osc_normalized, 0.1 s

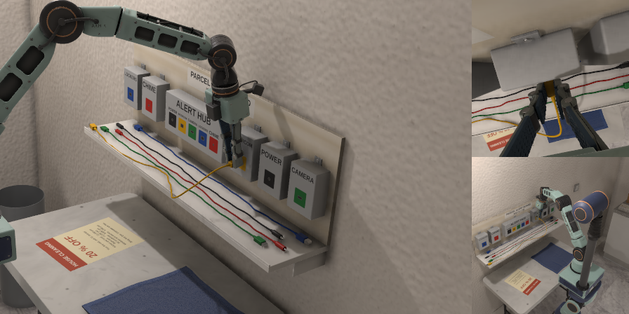R 624 -193 127, 21 0 -98, -1 -100 0, 15. Base. Camera -378 -1409 835, 58 70 -41, 79 -61 7

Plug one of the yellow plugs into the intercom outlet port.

[0.000, 0.000, 0.000, 0.000, 0.000, 0.000, 1.00, 0.000, 0.000, 0.000]
